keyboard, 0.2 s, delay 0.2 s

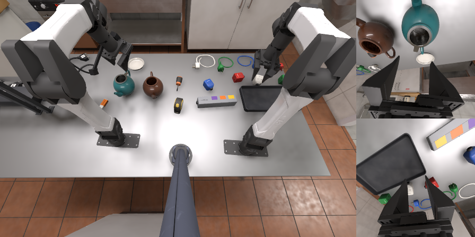R 375 487 430, -2 100 -3, -97 -1 26, 45. L -279 468 493, 18 94 29, -85 -1 53, 75. Camera 623, 0 91 42, 100 0 0

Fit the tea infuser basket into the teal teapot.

L> a1 r1
